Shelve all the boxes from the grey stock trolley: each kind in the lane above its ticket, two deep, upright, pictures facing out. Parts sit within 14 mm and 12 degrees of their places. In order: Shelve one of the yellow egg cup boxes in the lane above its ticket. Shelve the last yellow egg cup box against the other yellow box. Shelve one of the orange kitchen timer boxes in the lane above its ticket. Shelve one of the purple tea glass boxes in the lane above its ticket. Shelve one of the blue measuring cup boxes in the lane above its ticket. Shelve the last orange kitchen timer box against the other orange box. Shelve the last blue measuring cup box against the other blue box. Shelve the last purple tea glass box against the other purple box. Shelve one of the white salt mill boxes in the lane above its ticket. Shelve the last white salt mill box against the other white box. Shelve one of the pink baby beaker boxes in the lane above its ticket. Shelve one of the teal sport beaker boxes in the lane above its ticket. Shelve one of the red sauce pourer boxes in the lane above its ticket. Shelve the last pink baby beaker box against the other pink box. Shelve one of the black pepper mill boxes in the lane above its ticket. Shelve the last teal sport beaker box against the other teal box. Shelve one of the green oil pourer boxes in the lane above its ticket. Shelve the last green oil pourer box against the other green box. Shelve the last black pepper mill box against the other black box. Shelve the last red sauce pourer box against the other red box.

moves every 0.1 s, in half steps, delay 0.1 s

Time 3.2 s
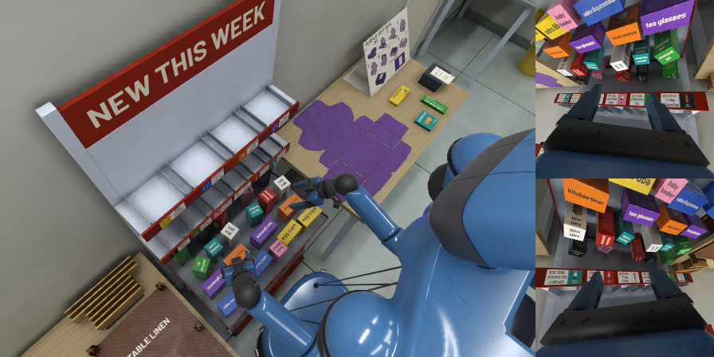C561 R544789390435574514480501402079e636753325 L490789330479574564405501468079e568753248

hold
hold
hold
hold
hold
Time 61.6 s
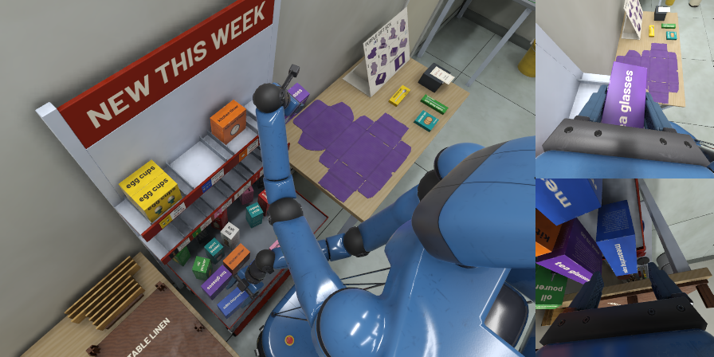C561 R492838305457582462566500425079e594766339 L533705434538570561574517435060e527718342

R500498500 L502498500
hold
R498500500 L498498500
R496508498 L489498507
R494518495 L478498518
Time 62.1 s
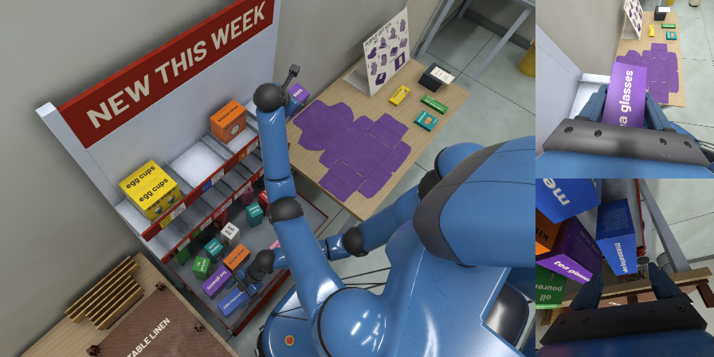C561 R492838305457582462566500425079e593766339 L533705435538570561574517435060e527718342

R491532493 L462500532
R487544493 L449502545
R487542493 L447502547
R491536493 L449500543
R493530491 L460502534
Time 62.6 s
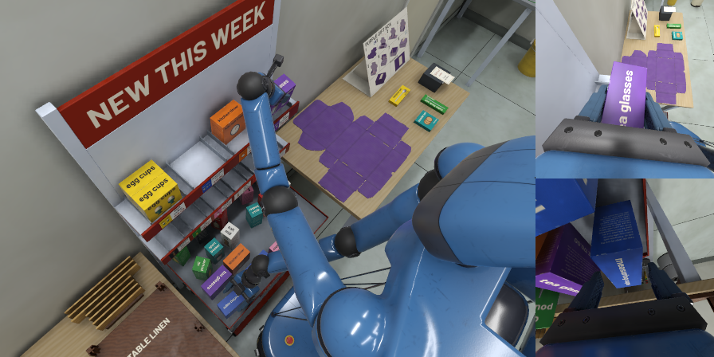C561 R489848303457582462566500425079e585763337 L521706445538570561574517434060e521708344

R495522493 L469504525
R498514496 L480512516
R500508498500500500478 L491518509
R500504498 L496520504
R500502500 L498518500
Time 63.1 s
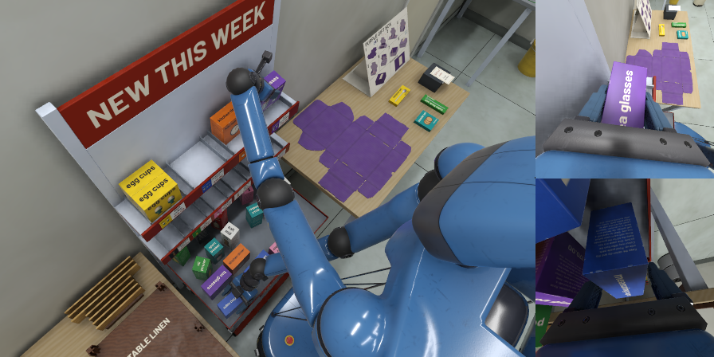C561 R488853302457582462566500425079e578760336 L515710451538570561574517435060e518699346

L500514500
L502508500500500500514
L502504498
hold
hold
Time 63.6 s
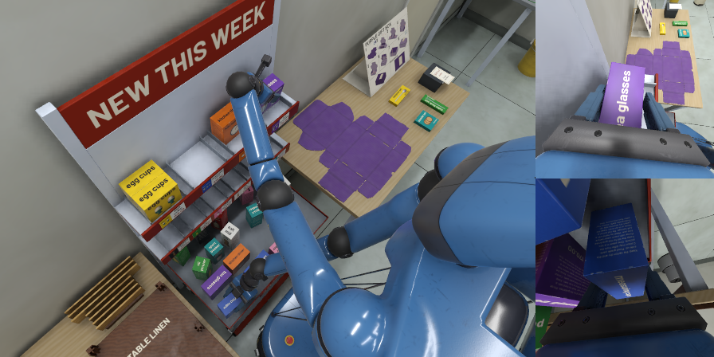C561 R488853302457582462566500425060e578759336 L515712451538569561574517435073e518701345

R500498498
R500492498
R498480500
R492464499500500504500
R490450497497504510500
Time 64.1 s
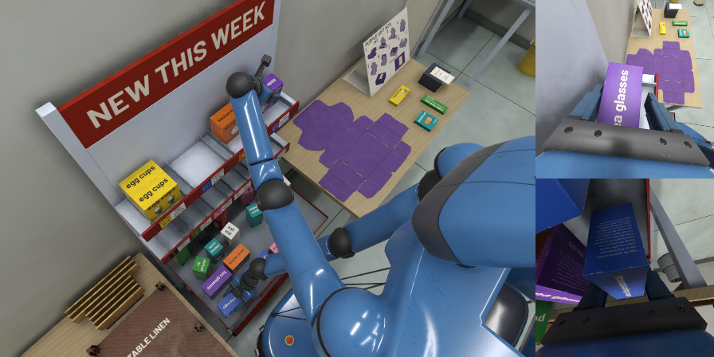C561 R487850302457582462566500425060e580760336 L515713451538570561574517435074e518701345

R498440500491514507500
R512432503486526501500 L502498498
R523424512480536496500 L499488494
R532420521479544494500 L495474487
R536416538475554489500 L494456479
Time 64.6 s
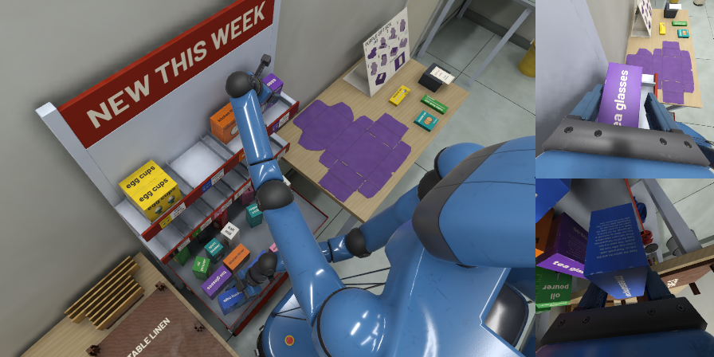C561 R490832304447577464547491412060e595767338 L514711450538570561574517435074e518701345

R539416554474564483500 L491446473
R537426572472574481500 L491448475506500503500
R532440584474578481500 L492460477514498505500
R527456589476578481500 L497482470519498508500
R525470593478580484500 L502498458525498511500
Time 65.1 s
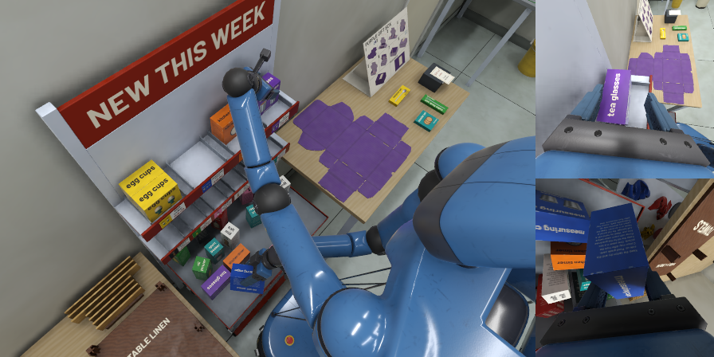C561 R501813323442579483481466408060e613770342 L512699443535566566574524437074e516703344

R526484595480580484500 L506514442525498511500
R528492597481580486500 L510526427525498511500
R532504598483580486500 L509538412523496508500
R536514596485580486500 L508546402519496508500
R541522595488580485500 L502554398514494505500
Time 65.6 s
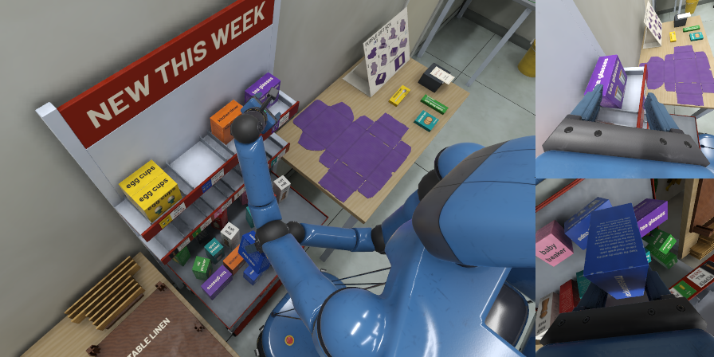C561 R509811349451587510420460455060e617770343 L514705424527552581572545447074e519732330

R545530591489580485500 L496560397508492503500
R551538588493578485500 L486564398504490502500
R558544582498576484500 L478566401500486500500
R564550577500574482500 L470570402496484498500
R567554571502572480500 L463572406494484497500
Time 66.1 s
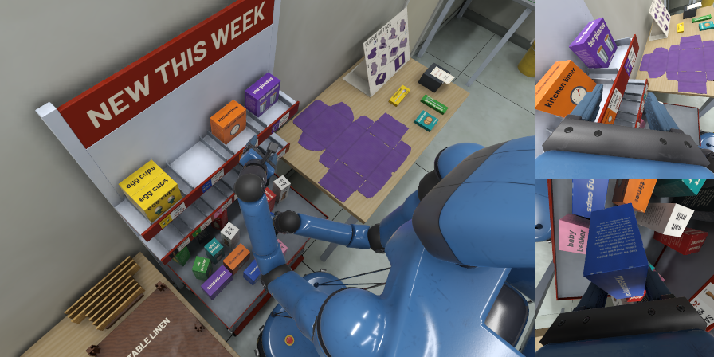C561 R523821373480593530408472526060e615770344 L510722396516548586576549458074e525756306

R572558564504570476500 L455574411490482495500
R576562558507568473500 L449576412489478491500
R581564551509562469500 L446578414487476489500
R580560542509556467500 L448578416485476488500
R569554529505542468500 L456574421485478488500
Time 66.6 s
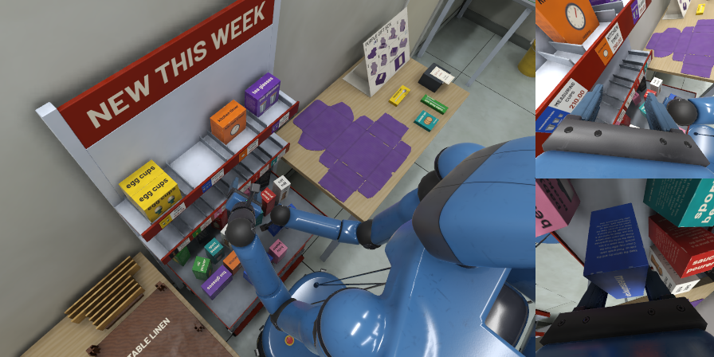C561 R545838390525590535436488576060e606769347 L497743371504555583587540470074e532766282

R554546520501526470500 L463568430487480489500
R535532510498512478500 L473548451491486491500
R518516504497504488500 L485528470494492495500
R508506501497502494500 L493514485496496498500
hold
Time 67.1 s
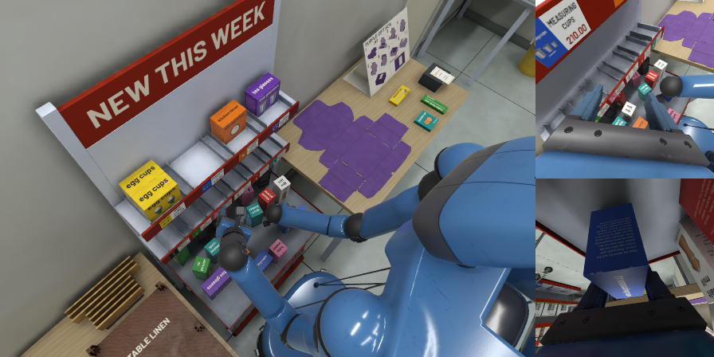C561 R555847393549582529450499586060e596766352 L490756357497562578593531479074e539769271

hold
hold
R500508500 L500514498
R500518500 L500534496498502500500
R500522500 L499564492494506497500
R498520500 L499588488490512495500
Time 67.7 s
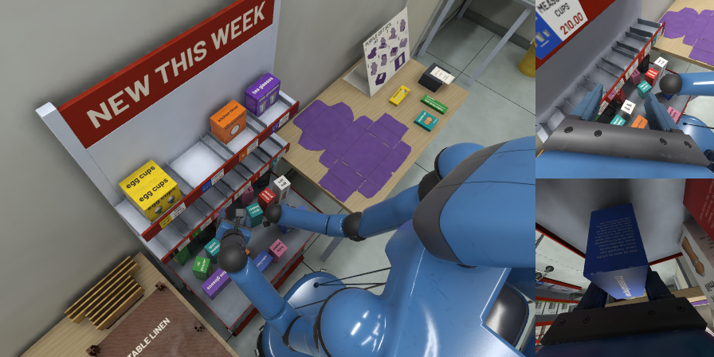C561 R556849393550582529450500587060e594766352 L490760356498563578593530478074e541770269

R500514498 L502606484486518495500
R500510500500500500513 L502614482484522494500
L502614482483522492500
L502614482481524492500
R500502500 L502614482481524492500
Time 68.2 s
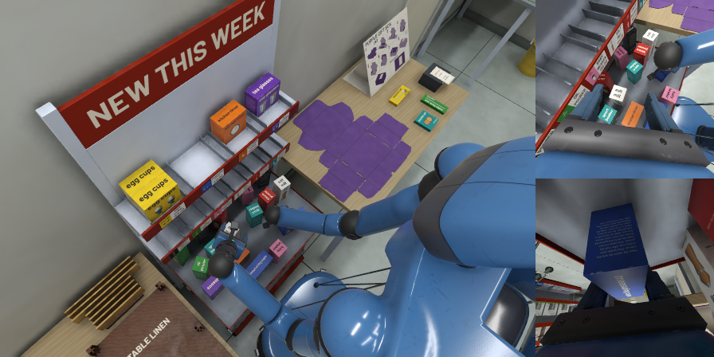C561 R556853394550582529450500587060e591765353 L490789352514572568589520459074e543770267

L502614482481524492500
L502614482481524492500
L500610482483520494500
L500600482486516495500
R500496498 L500586484488512497500
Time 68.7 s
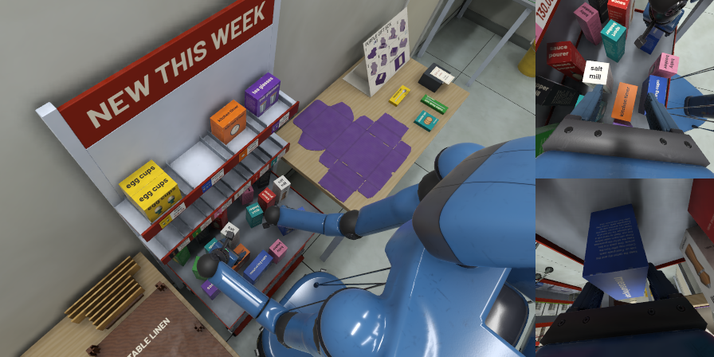C561 R556853394550582529450500587073e591765353 L490821347534580549578505438074e535769272

R496486496 L499560490494508499500
R492472495 L498536496498502500500
R489456493 L500516498
R485446490500500502500 L500504498
R487450491497500506500
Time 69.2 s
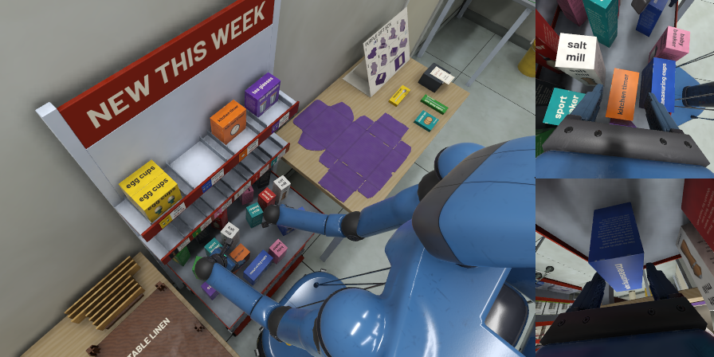C561 R554847393549582529450500586073e593766352 L490836345539582543574500433074e530767275

R491462493493500513500
R498482498481500528500
R504496502473500544506
R510502505471500551500
R510504505468500553500
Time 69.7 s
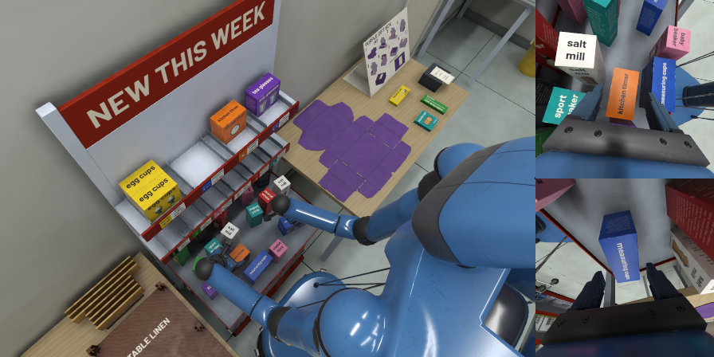C561 R552839391530594517450500586073e606769349 L490836345539582543574500433074e531767275

R510504505468500555500
R508502505470500555500
R506498503470500553500
R506496503468500553500
R508494505468500553500
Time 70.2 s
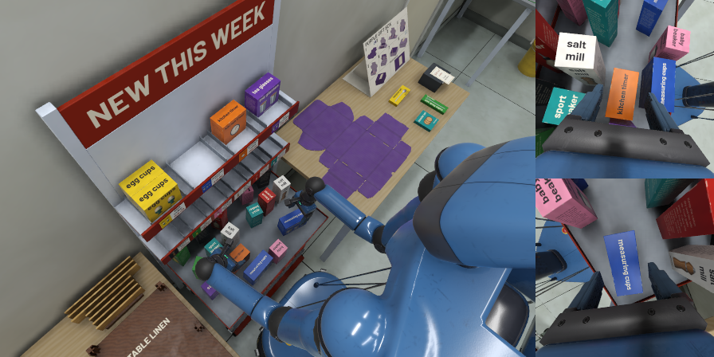C561 R554840392479597487449500586079e621770342 L490836345538582543574500433074e531767275

R508492505468500553500
R508490505471500549500
R509488507475500544500
R509490507483500530500
R510492505490500517500
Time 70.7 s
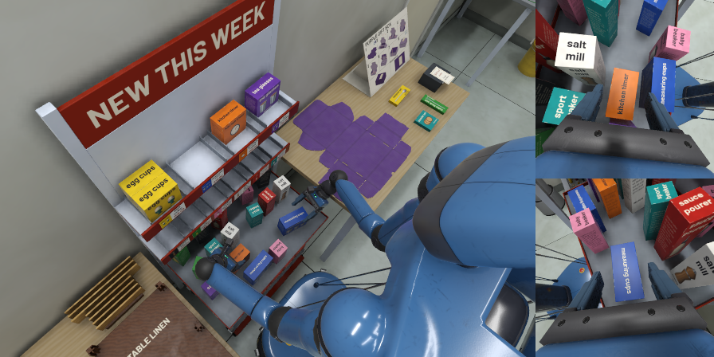C561 R557838394437569463449500586079e619770345 L490836345538582543574500433074e531767275

R506496501495500508500
hold
hold
R496510498 L504516504
R491522493 L507534511500502500500
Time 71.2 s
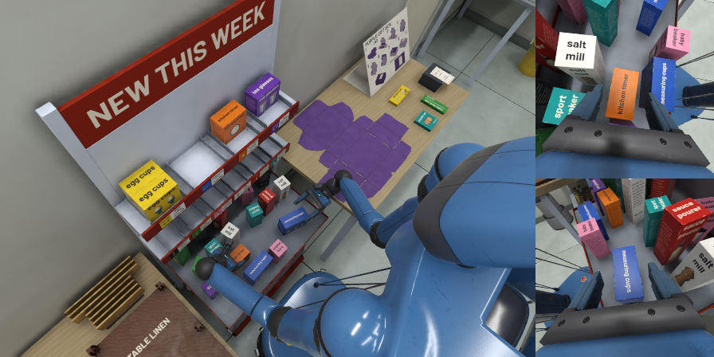C561 R558837395432562460450500586079e619770347 L490836345538582543574500433074e531767275

R483536490 L509544513
R479544488 L511550513
R481542488 L511544511
R483534490 L509534509
R487526493 L505522507
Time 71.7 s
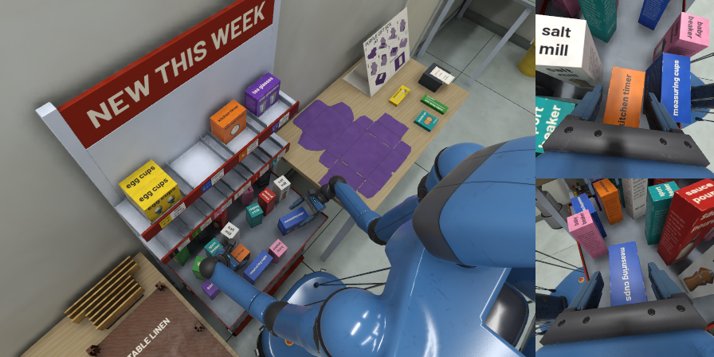C561 R554846392432562460449500586079e617770351 L493848348539582542574500433074e527766279

R491520493 L504512504500500500484
R494514495 L502508500
R496510498500502500478
L500500500
hold
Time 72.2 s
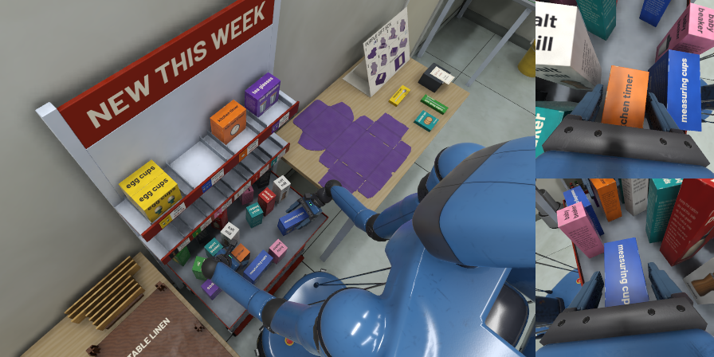C561 R551852391432562461450500587079e616769353 L494852349539582542574500432074e525765281

R500500500
hold
hold
L500498500500500500497
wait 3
R500498498
R500486498
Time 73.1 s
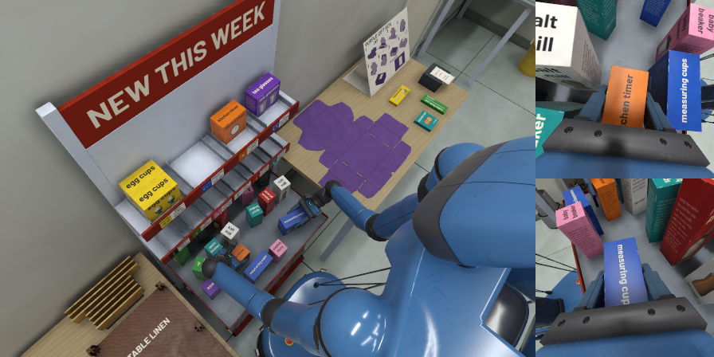C561 R551852391432562461450500587060e616769353 L494852349539582542574500433060e526765281

R498470502502498502500
R487446513512496505500
R474426521521496510500
R465406512517496510500
R458392498507494507500
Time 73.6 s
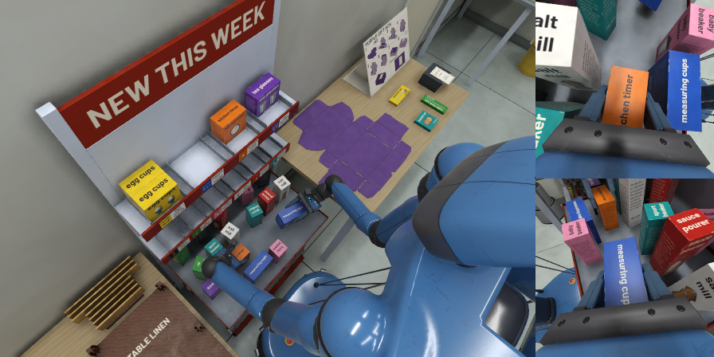C561 R547838393430562465448489585060e618770348 L494852349539582542574500433060e526765281

R455386489502494504500
R455386483500494504500
R458384480498494504500
R462384476498494502500
R465384472
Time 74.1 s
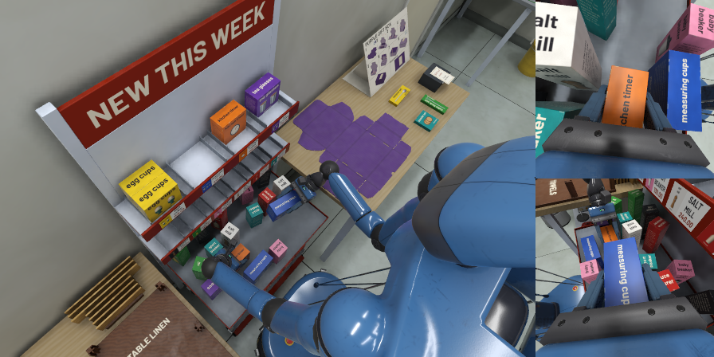C561 R535807389430561462444487582060e619770344 L494852349539582542574500433060e525765281

R465386470498496502500
R467386470498494502500 L500486498
R467386470500494502500 L502470500
R467386470502496502500 L508454503
R469386471502496502500 L519444510
